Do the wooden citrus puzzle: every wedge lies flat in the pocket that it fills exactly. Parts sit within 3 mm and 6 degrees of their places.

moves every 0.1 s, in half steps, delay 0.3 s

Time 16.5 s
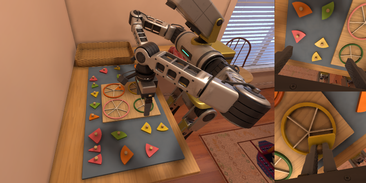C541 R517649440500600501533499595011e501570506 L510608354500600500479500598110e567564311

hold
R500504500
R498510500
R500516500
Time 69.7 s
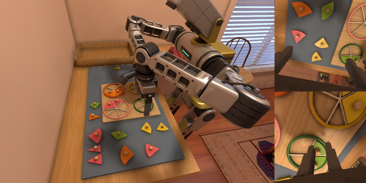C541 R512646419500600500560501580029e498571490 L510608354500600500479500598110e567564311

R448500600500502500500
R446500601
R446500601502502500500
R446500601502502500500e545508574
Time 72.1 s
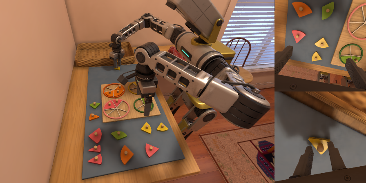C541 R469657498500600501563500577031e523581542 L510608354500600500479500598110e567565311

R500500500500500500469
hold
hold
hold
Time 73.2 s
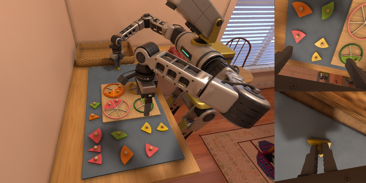C541 R469658499500600501564500577012e523582542 L510608354500600500479500598110e567565311

R533460447500522500500
R547474426500532500500
R558488411500540498500
R562494402498542500500
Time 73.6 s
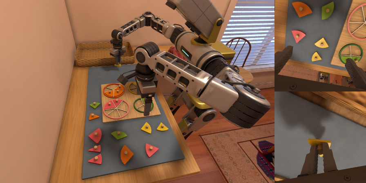C541 R472647494499600501569500573012e524579542 L510608354500600500479500598110e567564311

R565498398498544500500e460476454
R567500397500546500500e454474444
R567500397500546500500e451478436
R567500397498546500500
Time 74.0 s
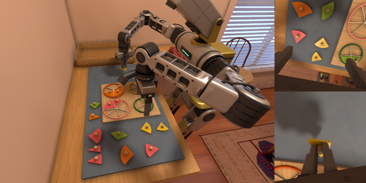C541 R485644474499600501587500550012e520576538 L510608354500600500479500598110e567564311

R565500398498546500500
R564502400498546500500
R559504406498542500500e464484403
R553506419500538500500
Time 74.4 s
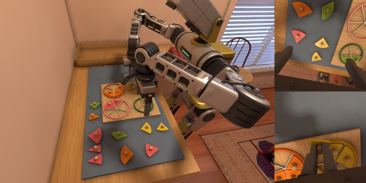C541 R499644452499600501598500518012e509570523 L510608354500600500479500598110e567564311

R538512440500528500500
R526518462498518498500
R512530482
R503536494
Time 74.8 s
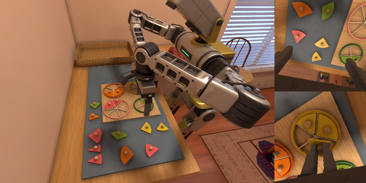C541 R512645433499600502599501489012e501567502 L510608353500600500479500598110e567564311

R500526500
R498510502500502502500
hold
R500498500500500500500
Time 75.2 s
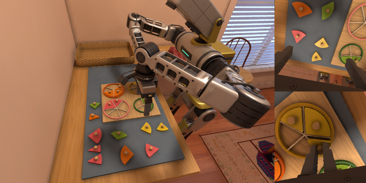C541 R514652430501600501599500484012e499571495 L510608354500600500479500598110e567564311

hold
hold
R500504500
R500510500
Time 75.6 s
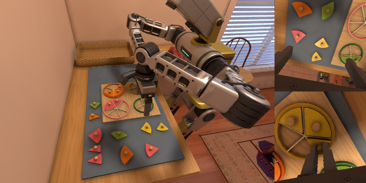C541 R514652430500600501599500483012e499571495 L510608354500600500479500598110e567564311

R500516500
R500516500
R500512500
hold
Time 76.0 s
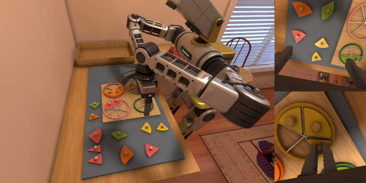C541 R514654430500600501599500483012e498573495 L510608354500600500479500598110e567564311

hold
R500500500500500500510 L503512494500496500460
R500496500 L509526485500492500460
R500476500 L515546474500488500460
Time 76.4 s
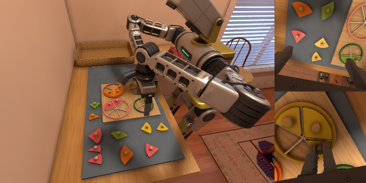C541 R514655430500600501599500483012e498573494 L510608354500600500479500598110e567564311

R500454502 L519564465500482500460
R497456514 L523578458500478500461
R494466531502500500540 L525586454500476500500
R489460555500500500540e522476563 L526590452500474500500
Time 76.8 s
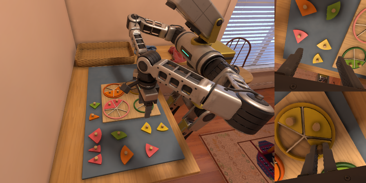C541 R514652430500600501599500483020e498572495 L512616350500600500472500596055e570568308

R483448578500500500540e537474595 L526588452500474500500
R479442598500500500540e552484612 L525584456500476500500
R477442606500500500533e566492621 L522578461500480500500
R477446610 L516562470500486500500
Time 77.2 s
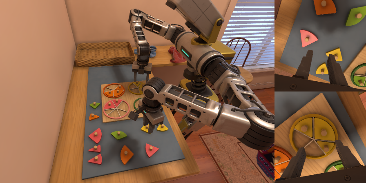C541 R512642439500600501599500483063e501567504 L517635339500600500454500589031e579577304

R476452612 L510546482500490500500
R476458612 L504524491
R476464612
R476470612 L500500500
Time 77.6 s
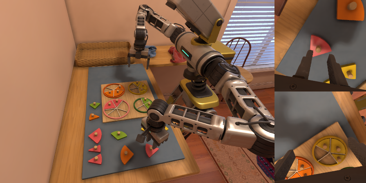C541 R507630461500600500599500483110e515565529 L522650332500600501443500582031e586583302

R476478612
R476486603
R479490590
R485494566
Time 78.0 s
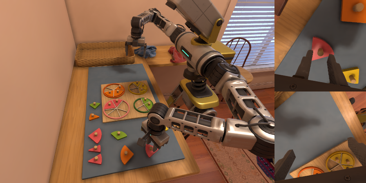C541 R502623485500600500599500483110e533574548 L522652331500600501442500581031e587584302

R490498543
R494500521
hold
R500500502500500500500
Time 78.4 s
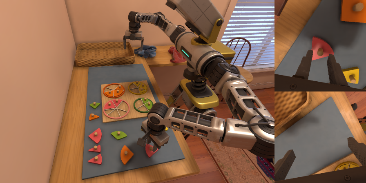C541 R499621502500600500599500483110e545582554 L522652331500600500442500581031e587584302

hold
hold
L500520500
L500538500
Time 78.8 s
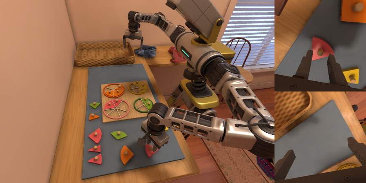C541 R498621504500600500599500483110e546583555 L522652331500600500442500581031e587584302

L500534500e494498501
L500518500
hold
hold
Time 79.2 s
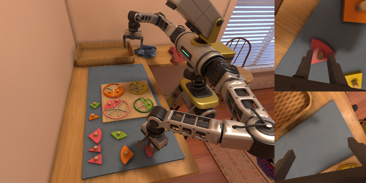C541 R498621504500600500599500483110e546583555 L522657331501600500442500581031e586585302

L500500500500500500469
hold
hold
hold
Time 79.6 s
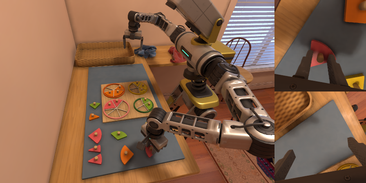C541 R498621504500600500599500483110e546583555 L522658331500600500442500581031e585584302

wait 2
L500478500
L498456502500498500500
R500500500 L490446510500492500500
L479448524500482500500
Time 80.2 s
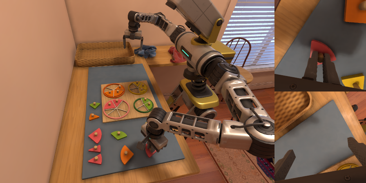C541 R498621504500600500599500483110e546583555 L522658331500600500442500581012e585584302

L459460543498468500500
L441476562500454500500
L428488576500444500500
L421494582500438500500e394478543
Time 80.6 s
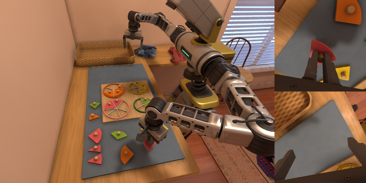C541 R498621504500600500599500483110e546583555 L519647335500600500434500575012e584582302

L420498586502436500500e396478553
L420500586502436502500
L418500586500436502500
L418500584500436502500
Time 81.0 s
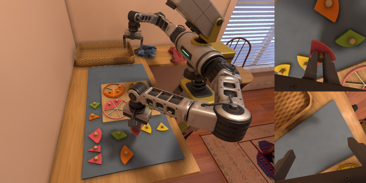C541 R498621504500600500599500483110e546583555 L503644351501600500409501541012e563577309

L425504579500440502500
L436506569502448502500
L452512550502462502500
L470518531500474500500
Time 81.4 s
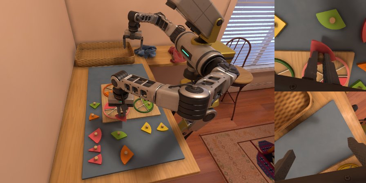C541 R498621504500600500599500483110e546583555 L485644370500600500400500495012e542575324

L485530513
L497538504500496500500
L500526498
hold
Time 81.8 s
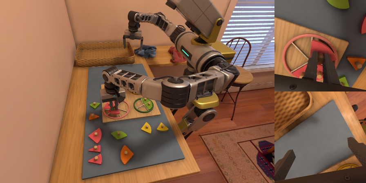C541 R498621504500600500599500483110e546583555 L476647380500600500405500469012e532577336

L500500500
hold
hold
L500504500
L500508502
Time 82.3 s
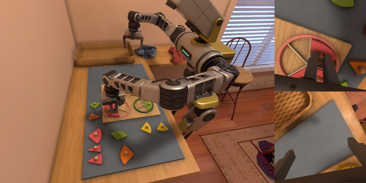C541 R498621504500600500599500483110e546583555 L476652380500600500405500468012e531580337

L500514502
L500518500
hold
L500504500
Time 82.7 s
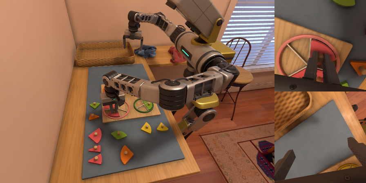C541 R498621504500600500599500483110e546583555 L476653380500600500405500469012e531580337

hold
hold
L500500500500500500510
hold
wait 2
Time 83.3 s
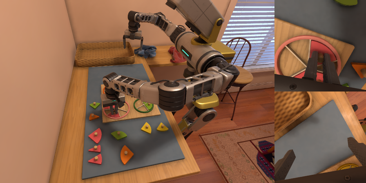C541 R498621504500600500599500483110e546583555 L476655380500600500405500469012e531582337

L500488500
L500466500e502476500
L497456493500496500500
L494466480500486500500
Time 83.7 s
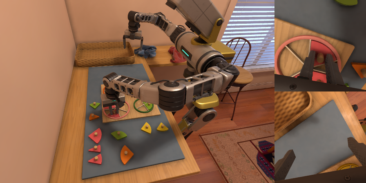C541 R498621504500600500599500483110e546583555 L476655380500600500405500469022e531582337

L488480457500470500509
L478488433500452500500
L472494413500438500500
L470498402500430500500
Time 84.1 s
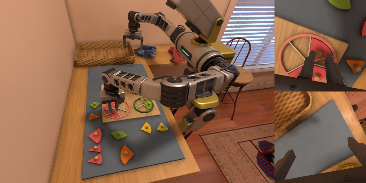C541 R498621504500600500599500483110e546583555 L475648377500600500408500462022e533577335

L468500394500424500500
L466500393500424500500
L469504398500428500500
L471510407498434500500
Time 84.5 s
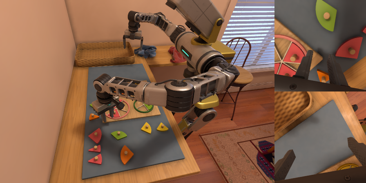C541 R498621504500600500599500483110e546583555 L470646361500600500430500428031e535578332

L476520424498446500500
L483528450498462502500
L491526472500480502500
hold
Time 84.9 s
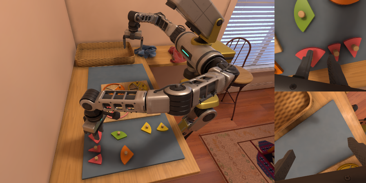C541 R498621504500600500599500483110e546583555 L463647339500600501478501402031e534581333

hold
L500500502498500500500
hold
hold
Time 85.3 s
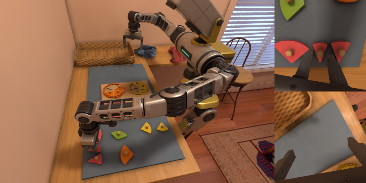C541 R498621504500600500599500483110e546583555 L461652331500600501497501400031e532585335

L498520500
L496538499
L496534499
L498516500
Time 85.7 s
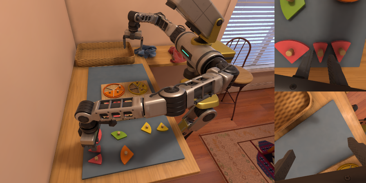C541 R498621504500600500599500483110e546583555 L461652331500600500497500400031e532586336

hold
hold
hold
L500500500502500500469
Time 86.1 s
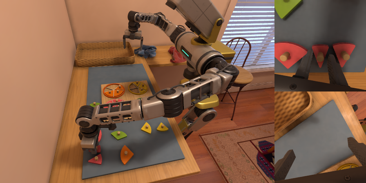C541 R498621504500600500599500483110e546583555 L460658331500600500497500400031e531589337

hold
hold
hold
hold
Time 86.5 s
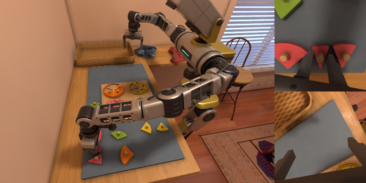C541 R498621504500600500599500483110e546583555 L460658331500600500497500400014e531589337

hold
L500478500
L500458502500502500500
L500446508500512500500
L503446517500524498500
L504458529500544500500
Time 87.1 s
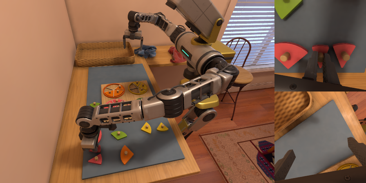C541 R498621504500600500599500483110e546583555 L460657331500600501497501400011e531588336

L506476542500564500500
L508488553500578500500
L507494558500586500500e500484502
L509498561500590500500
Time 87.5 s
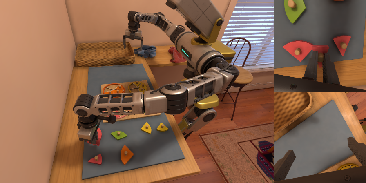C541 R498621504500600500599500483110e546583555 L461646335500600500478500402011e532582335

L509500561500590500500
L509502561500590500500
L509500561502590498500
L509500561500590498500
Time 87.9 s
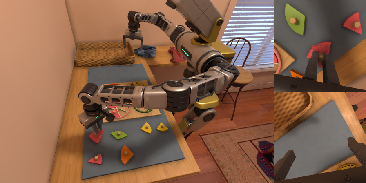C541 R498621504500600500599500483110e546583555 L462644347500600500425500434011e533579335

L507500558500590500500
L509500561500590500500
L509500561500590500500
L507500560500590500500
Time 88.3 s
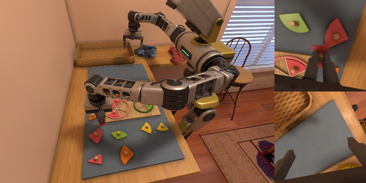C541 R498621504500600500599500483110e546583555 L464644360501600500400501496011e531579337

L507502558500590500500
L508504554500584498500
L507506548500572498500e492500521
L505512536500552500500e493498517
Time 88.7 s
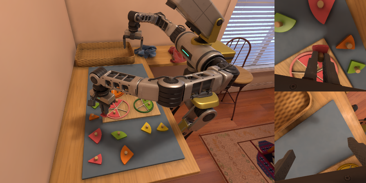C541 R498621504500600500599500483110e546583555 L466644373500600500420500560011e529580340

L504518521500534500500e496504509
L502528511502518500500e495516505
L500538502
L500528498500500500500
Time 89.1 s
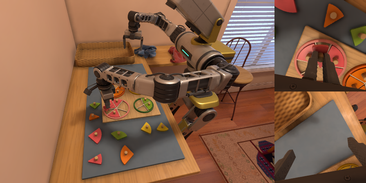C541 R498621504500600500599500483110e546583555 L467646384500600499464501593011e527581345

L500510500
hold
hold
L500502498
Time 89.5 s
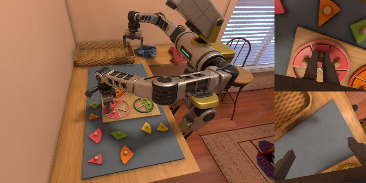C541 R498621504500600500599500483110e546583555 L468652385501600500469500595011e526584346

L500508500
L500514500
L500518500
hold
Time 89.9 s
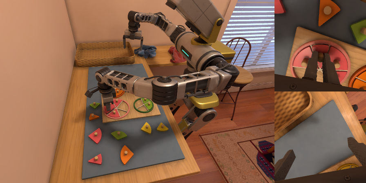C541 R498621504500600500599500483110e546583555 L467652385501600500469500595011e526584346

L500506500
hold
hold
L500500500500500500510
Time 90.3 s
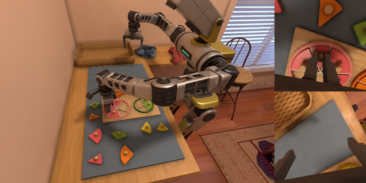C541 R498621504500600500599500483110e546583555 L468655385501600500469500595012e526585346

hold
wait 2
L500488500
L500466500
L497458493500496500500
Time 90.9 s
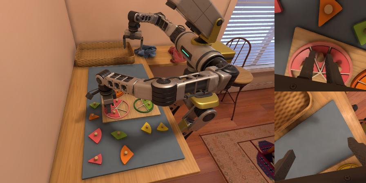C541 R498621504500600500599500483110e546583555 L468655385501600500469500595022e526585346

L494468480500492500500
L488482459500482500509
L482488433500470500500
L478492414500462500500
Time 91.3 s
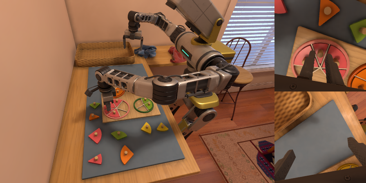C541 R498621504500600500599500483110e546583555 L467649384500600500468500595022e527583345

L472496401500458500500
L472504401500456502500
L475510408500458502500
L480518425500466500500
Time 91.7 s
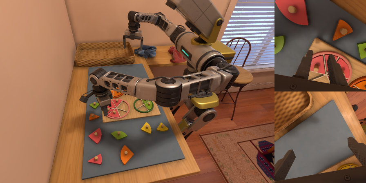C541 R498621504500600500599500483110e546583555 L464646371501600500450500586031e529582341

L485528450500478500500
L491526474498488500500
L496514489
hold
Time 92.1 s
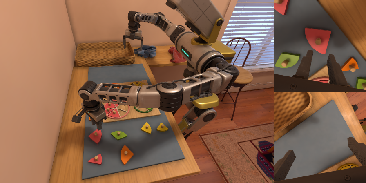C541 R498621504500600500599500483110e546583555 L458649350500600501425500566031e529586340

hold
L500522502
L500540502502500502500
L500534502
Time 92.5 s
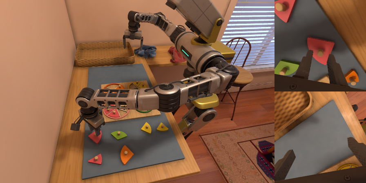C541 R498621504500600500599500483110e546583555 L457652348501600500423501563031e528587341

L500514498500500500500
L500506500
hold
L500500500
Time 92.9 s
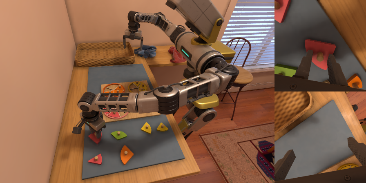C541 R498621504500600500599500483110e546583555 L457658348500600500423499563031e528590342

L500498500500500500469
hold
L500500500
hold
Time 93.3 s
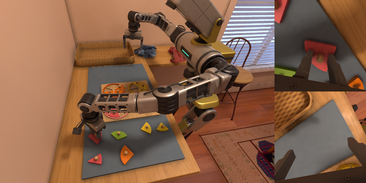C541 R498621504500600500599500483110e546583555 L457658348500600500423500563031e528591342

hold
hold
L500478500
L502458502
L510446512500498500500
